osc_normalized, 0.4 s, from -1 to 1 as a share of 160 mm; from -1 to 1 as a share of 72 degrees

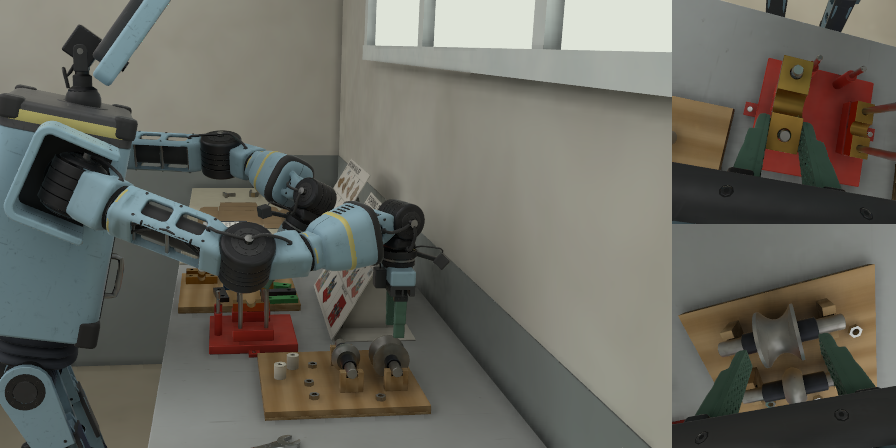R 601 -344 124, -1 -1 -100, -15 -99 2, 66. L 397 -92 152, -49 6 -87, 14 99 0, 28. Base. Camera 70 -1742 648, 27 94 -22, 96 -27 3

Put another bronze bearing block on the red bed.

[0.000, 0.000, 0.000, 0.000, 0.000, 0.000, -0.20, 0.000, -0.001, -0.411, 0.000, 0.000, 0.000, 0.71, 0.000, 0.000, 0.000]
